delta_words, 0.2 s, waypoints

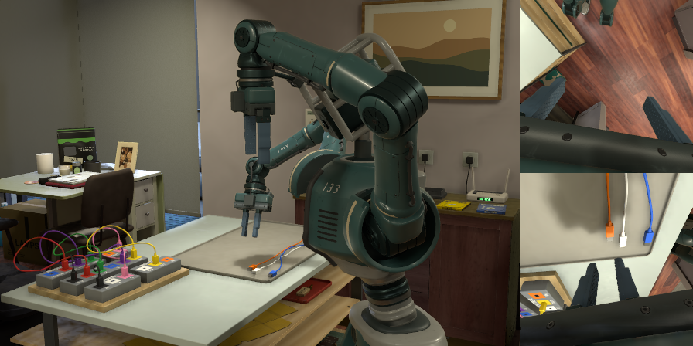R -39 516 1889, -13 92 -36, 94 0 -35, 24. L -8 162 1155, 0 100 0, 21 0 -98, 110. Base. Camera 633, 0 17 99, 100 1 0

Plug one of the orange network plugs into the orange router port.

R right 14 down 34 away 3 tipnear 4 cw 6 tipleft 2 L up 1 near 1 tipaway 0 B500500500
